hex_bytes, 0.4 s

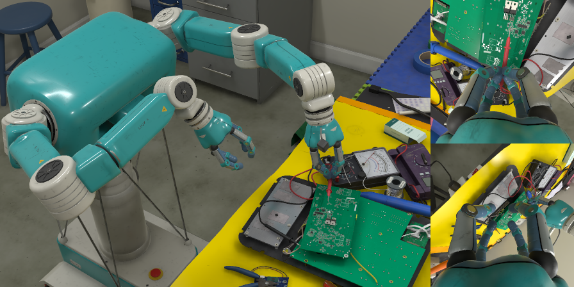R 4 855 985, 60 80 -3, 74 -57 -36, 34, tips 0 -24 123, 23 0 123, 0 23 123, -23 0 123. L 199 907 976, 18 94 -29, -78 -4 -63, 1, tips 0 7 123, 7 0 123, 0 -8 123, -12 0 123. Camera 1010, -4 64 77, 100 6 0

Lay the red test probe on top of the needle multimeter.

800800800800800800BAF80080080080080080080080080080080080079C5C67D98287B452EFFF800800800800800800800800800800800800
